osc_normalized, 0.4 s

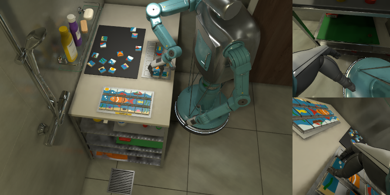R 428 -37 824, 0 0 -100, 91 -41 0, 35, tips 15 21 125, 21 72 126, 4 72 126. L 213 190 472, -42 -51 -75, -87 -3 50, 96, tips 15 12 123, 21 -106 124, 4 -106 125. Base. Camera 816 984 2219, -16 -52 -84, -95 30 0

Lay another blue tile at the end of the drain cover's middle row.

[0.002, 0.000, -0.002, 0.000, 0.000, 0.000, 0.28, -0.002, -0.079, 0.012, 0.001, 0.052, 0.008, 0.000, 0.033, 0.005, 0.000, 0.000, 0.000, 0.000, 0.000, 0.000, -1.00, 0.000, 0.000, 0.000, 0.000, 0.000, 0.000, 0.000, 0.000, 0.000, 0.000, 0.000, 0.000]
